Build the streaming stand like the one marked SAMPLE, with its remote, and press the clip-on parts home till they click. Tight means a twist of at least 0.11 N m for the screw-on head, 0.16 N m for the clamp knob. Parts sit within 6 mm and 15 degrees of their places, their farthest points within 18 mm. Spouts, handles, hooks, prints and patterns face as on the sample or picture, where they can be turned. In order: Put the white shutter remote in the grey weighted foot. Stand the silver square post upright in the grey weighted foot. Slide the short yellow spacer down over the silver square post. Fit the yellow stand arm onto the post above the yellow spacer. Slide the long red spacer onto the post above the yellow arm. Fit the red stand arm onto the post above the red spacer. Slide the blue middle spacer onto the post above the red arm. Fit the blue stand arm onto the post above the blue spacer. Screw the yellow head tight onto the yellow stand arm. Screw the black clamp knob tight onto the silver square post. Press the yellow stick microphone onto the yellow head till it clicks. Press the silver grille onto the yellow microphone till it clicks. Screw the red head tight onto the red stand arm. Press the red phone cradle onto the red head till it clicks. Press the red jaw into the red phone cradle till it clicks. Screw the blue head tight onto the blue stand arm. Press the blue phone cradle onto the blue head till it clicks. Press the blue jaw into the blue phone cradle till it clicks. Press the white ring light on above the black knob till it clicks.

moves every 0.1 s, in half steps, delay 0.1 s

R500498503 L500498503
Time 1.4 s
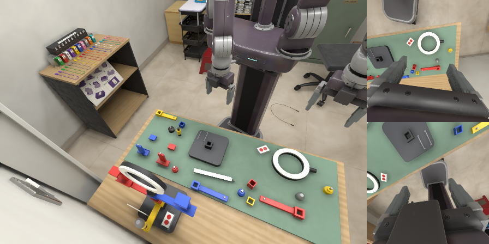C551 R522633387500600500428500569094e526518427 L595610334500600501572501431094e597504385

B503496505
B510488517
B519476533
B528465548
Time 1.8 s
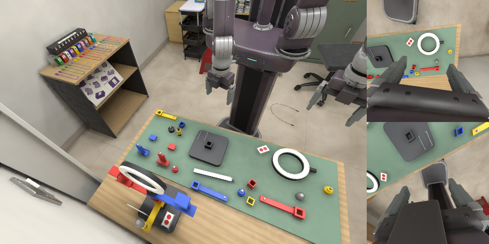C551 R522633386499600500426500567094e524518427 L596610335499600501574501433094e596504386

B535457559
B539453565
B538454565
B535458559
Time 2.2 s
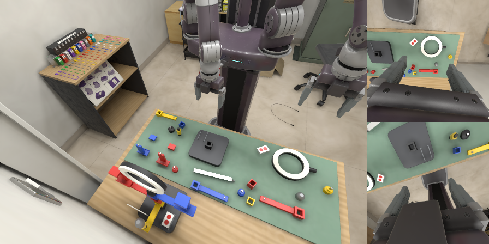C551 R510633380500600499415501553094e508518420 L592610342500600500584501446094e586504392

B529465549
B520475535
B510487518
hold
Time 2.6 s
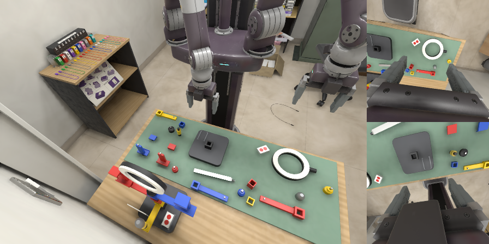C551 R504633372500600500409501542094e496518412 L589610346500600501591501458094e577504395

hold
hold
hold
hold
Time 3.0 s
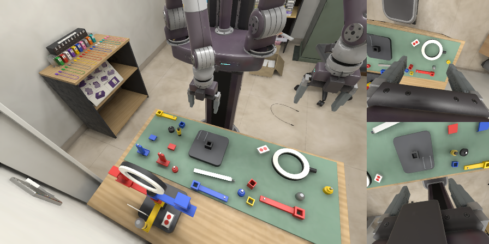C551 R505633373500600500409500542094e495518412 L591610346499600500591501458094e576504395

hold
hold
hold
R482500505500502500500 L496518504500506500460
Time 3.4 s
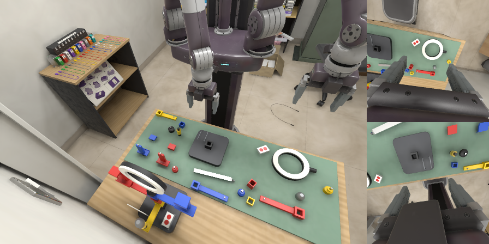C551 R504633373500600500409500542094e495518411 L590610346499600501591501458094e576504395

R456504508500506500500 L486544503500514500460
R424510511500510500500 L476574505500526500460
R400512513500512500500 L470596505499534499485
R386514514500516500500 L466612507497538500500
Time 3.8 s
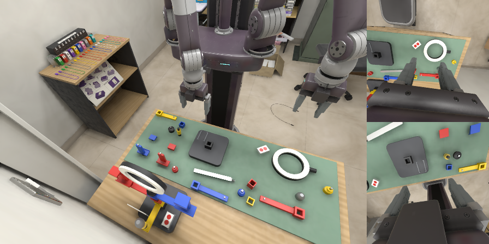C551 R494634374500600500411500546094e490518411 L587621347499600501584501447046e576507390

R380514517500518500500 L465620505497540500500
R379514518500518503500 L466622507499540501500
R379516518500518503500 L465622508499542501500
R377516517500518503500 L465622508497542500500
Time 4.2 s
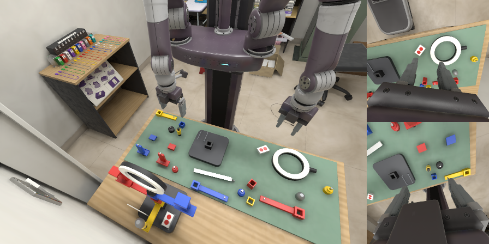C551 R469638377501600500418501557094e476519410 L580647348499600501566501425047e577521374

R377514517500518503500 L465620505497542500500
R383514517501516501500 L466616507497540500500e480602440
R393514515501512501500 L469606507497536500500e480598443
R415510511500510503500 L476582505497528500500e483578457
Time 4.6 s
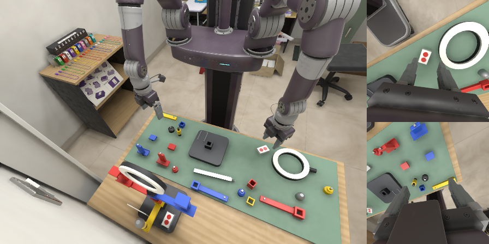C551 R445641379501600500425501566094e460523411 L574672349500600501542501409047e574542360

R442506509 L484556502497520500500e488554472
R472502507 L493528502497512500500
R490498505499502501500
hold
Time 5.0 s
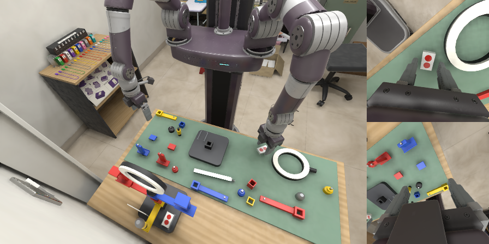C551 R435642381500600500427500569094e452525412 L571682350500600500530500405047e571554354

hold
L499498501
hold
hold
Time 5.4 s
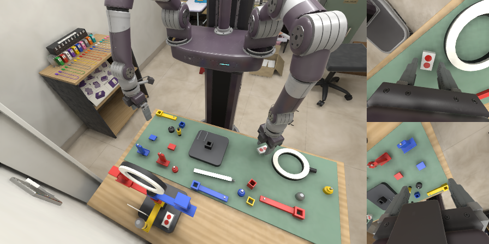C551 R434642381500600500428500569094e452525412 L571682350500600500530500405047e571554354

hold
L500496503
hold
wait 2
L502510504
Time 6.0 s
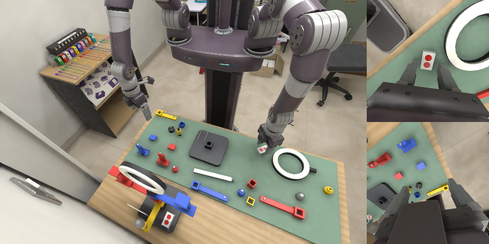C551 R434642381500600500428500569094e452525412 L571682350500600500530500405047e571554354

L503518506
L502522504
L501518501
L500512503
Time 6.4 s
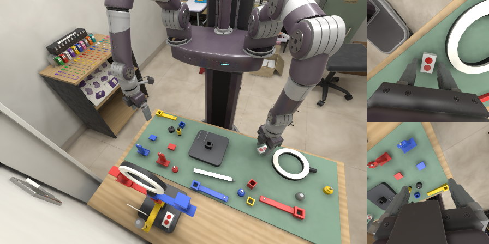C551 R434642381500600500428500569094e452525412 L571685350500600500530500405047e571557353

L500504503500498500460
L500500503500498500460
L500500503500500500460
L499500501500500500490
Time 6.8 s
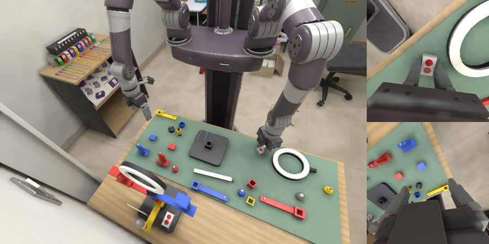C551 R434642381500600500428500569094e452525412 L571687350500600500531500405029e571559353

L499496501500500500490
L499478501499502501490
L496460504499508501500
L482452510500522500500
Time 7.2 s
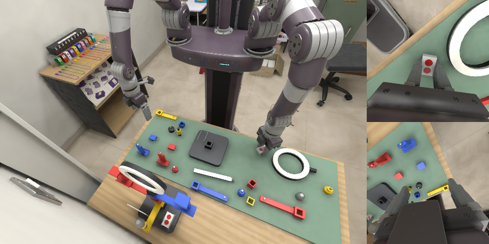C551 R434642381500600500428500569094e452525412 L571685350500600500530500405029e571557353

L465458517501536499500
L447470524500552500500
L436482533500564500500
L431490539501570501500
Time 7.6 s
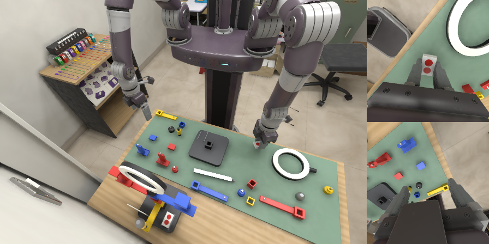C551 R434642381500600500428500569094e452525412 L564677353500600500507500400029e565549356

L431494539501572501500
L431498542501572501500
L432500540499572501500
L432500540499572501500
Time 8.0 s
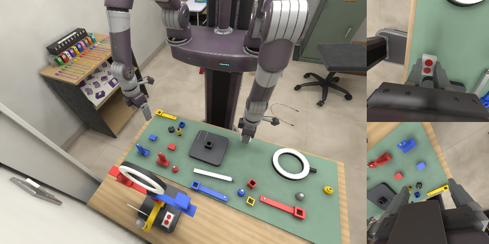C551 R434642381500600500428500569094e452525412 L550676361500600501457501410029e550548360

L431498539501572501500
L431498539501572501500
L432500538501574501500
L432500535500574503500
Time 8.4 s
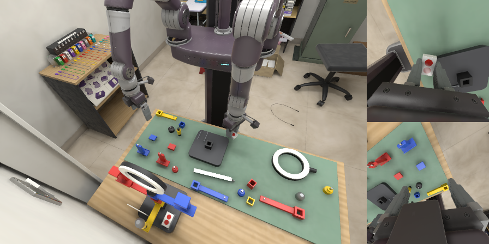C551 R434642381500600500428500569094e452525412 L536676369501600500418501443029e535548367

L429500529500572503500e438502537
L426498521499572501500e442500536
L423498512500572500500
L419500501500568500500
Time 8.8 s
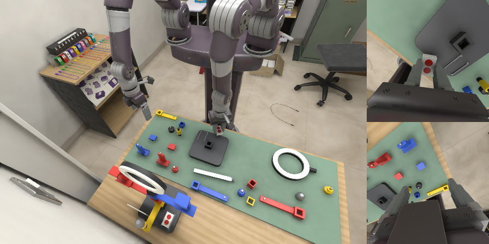C551 R434642381500600500428500569094e452525412 L521676375501600500400501491029e522548375

Re501500501 L422498490500562500500e457504514
L436498481499550501500
L456500483499534501500
L478500491500516500500
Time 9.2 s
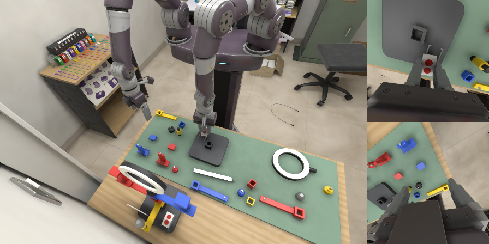C551 R434642381500600500428500569094e452525412 L505676373501600500406501535029e513548379

L494498497500506500500
L500498500
Le480496481
hold
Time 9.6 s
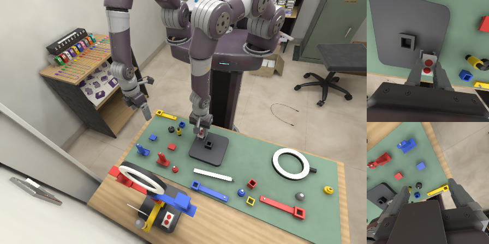C551 R434642381500600500428500569094e452525412 L502676372501600500409501542029e512549379

hold
L507510501499500501500
L510520501
L509522503
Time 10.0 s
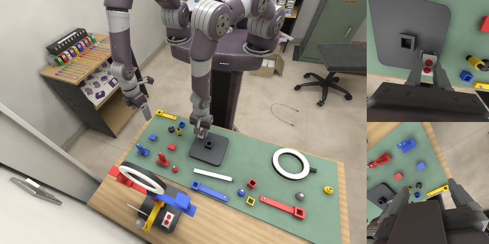C551 R434642381500600500428500569094e452525412 L503677372500600500409500542029e512550379

L504518501
Re500502500 L503516500e493516490
L503514503e493512490
L501508501e494510495
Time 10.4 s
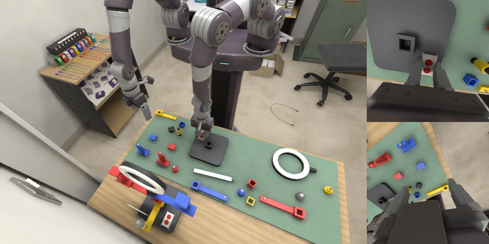C551 R434642381500600500428500569094e452525412 L504681372500600500409500542029e511554378

L501502501499500501500e499506499
Le498504496
hold
L501498501500500500500
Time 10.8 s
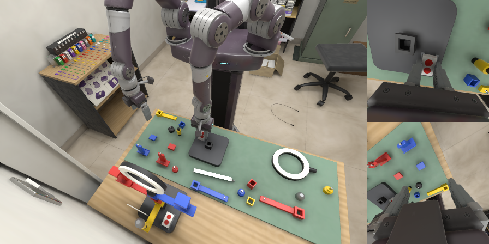C551 R434642381500600500428500569094e452525412 L504682372500600500409500542029e511554378

hold
hold
hold
L501498501500500500512
hold
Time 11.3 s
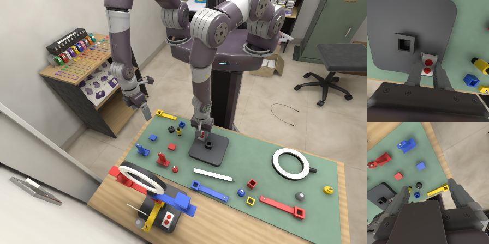C551 R434642381500600500428500569094e452525412 L504682372500600500409500542029e511554378

hold
hold
hold
L506484500503498497500
L507466498508494491491
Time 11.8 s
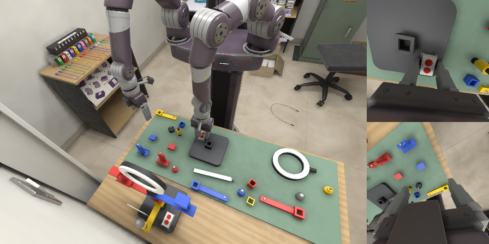C551 R434642381500600500428500569094e452525412 L503682372500600500409500542041e511554378

L508456488511480494500
L508456474513462504500
R503498500 L511462456515448514500
Re498502496 L512472443516438518500e580496468
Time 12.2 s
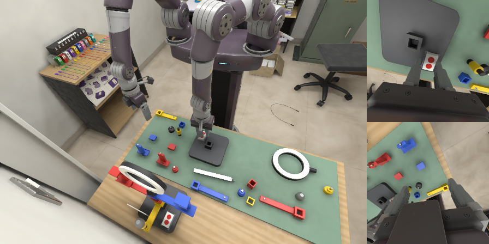C551 R434642381500600500428500569094e452525412 L505674369502600507404500529032e514548375

L515482434518434516500
L516486430518432516500
L515490426519434518500
L515494426520434516500
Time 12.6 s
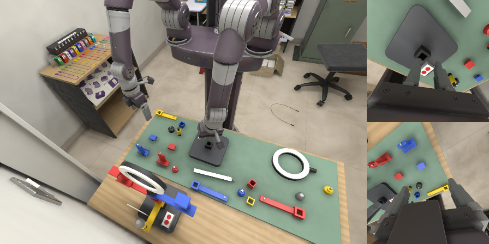C551 R434642381500600500428500569094e452525412 L507670357487598515401489489032e530547367

L516498424523434516500
L514502423525436518500
L516510424527438518500
L516518427527438518500
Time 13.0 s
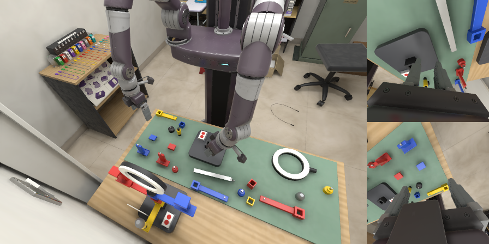C551 R434642381500600500428500569094e452525412 L509670340464591520424484438032e542554357

L512526435530442517500
L509534443530448517500
L507534457525460515500
L505530474517472511500
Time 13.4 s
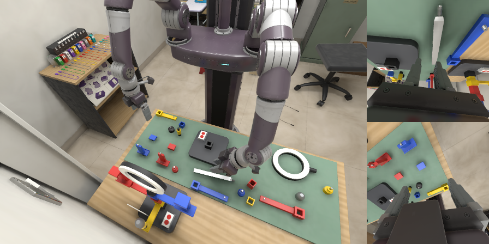C551 R434642381500600500428500569094e452525412 L512675325445581520457494410032e552568349

L502518489509484505500
hold
L499498501500498500500
hold
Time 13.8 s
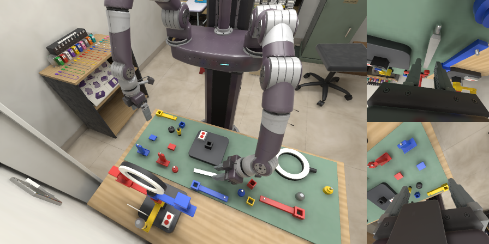C551 R434642381500600500428500569094e452525412 L513679321439577519470500404032e555576348

hold
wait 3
L503498503
hold
hold
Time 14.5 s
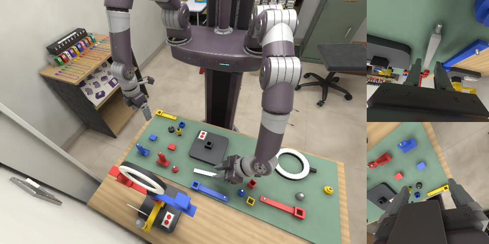C551 R434642381500600500428500569094e452525412 L512679322439577519471500404032e555576348

hold
L494512503
L489524503
L492530503
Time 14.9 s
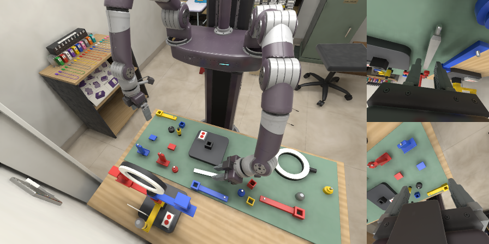C551 R434642381500600500428500569094e452525412 L512681322439577519471500404032e555577348

L497526503
L500516503
L500506503499500501468
hold
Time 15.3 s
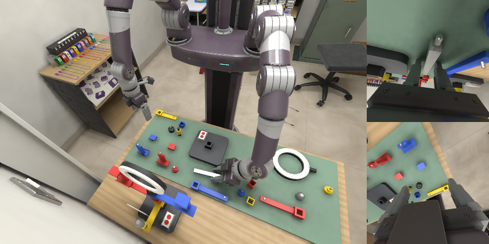C551 R434642381500600500428500569094e452525412 L511686322439577519471500404032e554583348

L501498501
hold
L501494501
L500476503
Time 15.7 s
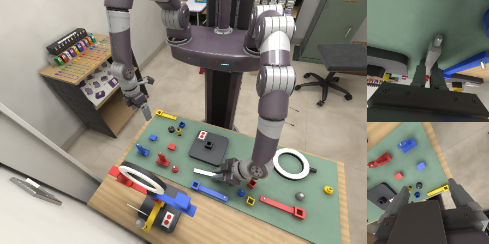C551 R434642381500600500428500569094e452525412 L511686322438576519471500404015e554583348

L500454503501498499500
L500442508507492498500
L500440511514484497500
L499454518527470495500
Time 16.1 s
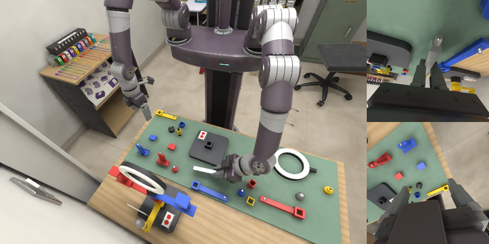C551 R434642381500600500428500569094e452525412 L511677322438577518475503403015e554575348

L499466524538458492500
L500474530546452491500
L500476530548448490500
L498478531549448488500
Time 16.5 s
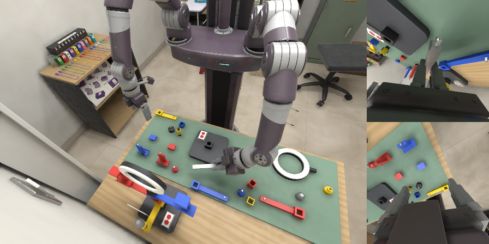C551 R434642381500600500428500569094e452525412 L511671327437575520506530405015e554567349

L498476531549448488500
L498476531551448490500
L501476531551448490500
L501476531551450490500
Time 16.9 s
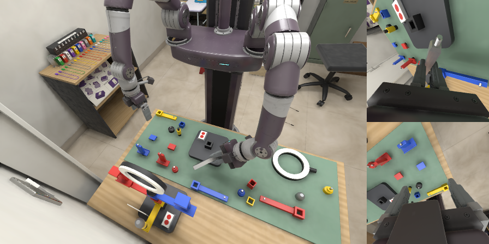C551 R434642381500600500428500569094e452525412 L511667333435573522542558430015e554561350

L501478531551450487500
L500478530552450486500
L498478531552450486500
L500476533552452486500
